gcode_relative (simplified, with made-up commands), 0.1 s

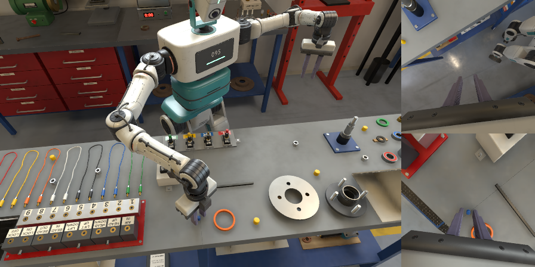R 548 -406 20, 0 0 -100, -16 99 0, 28. L 360 400 142, 0 0 -100, -79 -61 0, 34. Base. Camera 839 -594 797, -55 40 -73, 61 79 -3

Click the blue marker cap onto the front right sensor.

T1 G91 G1 X0.0 Y0.0 Z0.0 A0.0 B0.0 C0.0 S0.4
